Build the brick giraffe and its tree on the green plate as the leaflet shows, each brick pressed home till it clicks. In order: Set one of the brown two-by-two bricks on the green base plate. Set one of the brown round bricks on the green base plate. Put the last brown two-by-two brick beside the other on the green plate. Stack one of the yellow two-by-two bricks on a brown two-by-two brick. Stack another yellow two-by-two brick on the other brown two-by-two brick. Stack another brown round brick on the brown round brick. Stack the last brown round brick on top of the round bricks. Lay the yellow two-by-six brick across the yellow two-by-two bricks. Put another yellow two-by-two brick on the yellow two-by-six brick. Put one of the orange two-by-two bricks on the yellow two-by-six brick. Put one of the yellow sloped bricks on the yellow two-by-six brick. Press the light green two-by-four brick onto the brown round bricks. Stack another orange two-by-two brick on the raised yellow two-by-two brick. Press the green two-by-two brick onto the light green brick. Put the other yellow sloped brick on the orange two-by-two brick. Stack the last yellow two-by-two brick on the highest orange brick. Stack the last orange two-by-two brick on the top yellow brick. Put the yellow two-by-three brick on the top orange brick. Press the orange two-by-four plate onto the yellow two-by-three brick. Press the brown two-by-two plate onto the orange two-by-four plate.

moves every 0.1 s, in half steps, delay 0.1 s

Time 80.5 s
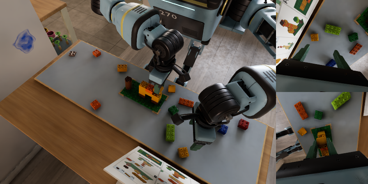C555 R521637348500600500448500415031e470578405 L547643302500600500515500599080e618587333

R505530504498502509500
R502530504498500509500
R497522500498500509500
R497516500
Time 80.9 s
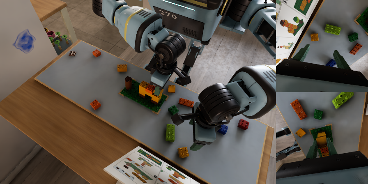C555 R522642349495600499448497415031e471580404 L547643302500600500515500599080e618587333

R500512500
R496508499
R494506498
R494506498501500498500
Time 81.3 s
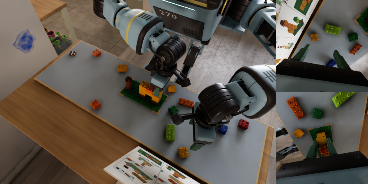C555 R521644348493600498448495415031e471581404 L547643303500600500515500599080e618587333

R496510499501500496500
R496518499501500493500
R497526500502500491500
R497524500501500493500
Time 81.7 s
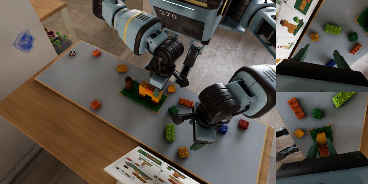C555 R521645348497600499448498415031e470582405 L547643303500600500515500599080e618587333

R497524500501500498500e497508500
Re500504500
hold
R497522500
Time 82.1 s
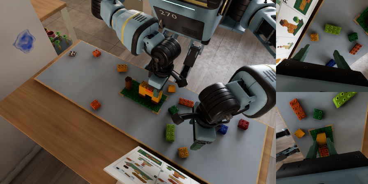C555 R521645348500600499447500415031e469582405 L547643303500600500515500599080e618587333

R498514499
R498504499501500498510
R500502500
hold
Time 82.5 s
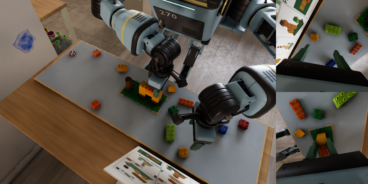C555 R521645348500600500447500415039e469582405 L547643303500600500515500599080e618587333

L500498500
R500496500 L499500502
R498484499 L490506505
R496470502500500500508 L481510510
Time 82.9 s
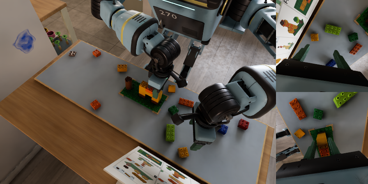C555 R521645348501600500447500415041e469582405 L547643303500600500515500599080e617587333

R482462519500502500500 L472516518
R465464536502504501500 L465522523
R445474553500506500500e434470538 L457528526
R432484568500506500500 L455530528
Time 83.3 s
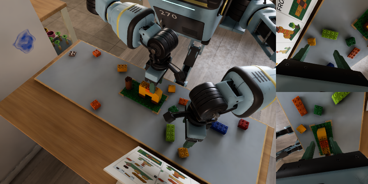C555 R517637352500600500446500416049e463578408 L541646306500600500515500599080e613588333

R425494576 L462528523
R424500577502504501500 L472528518
R423506579502506501500e421498572 L484524510e484504500
R423510579501504498500e424500577 L495518503
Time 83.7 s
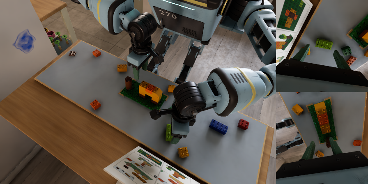C555 R501635368500600500443500418049e445575421 L533652311500600500515500599080e606592332

R424514577501504498500e430504582 L500508500
R424516577502504501500e438508586 L500504500
R424516577502504501500e442510593
R423518579503506500500e449514598
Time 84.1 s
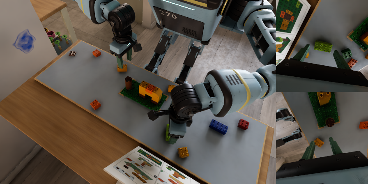C555 R484638385500600499440499420049e429576439 L532655312500600500515500599080e606592332

R424518577e453516605
R425520576500504500500e465516604
R425524576500504500500
R427524574502504501500
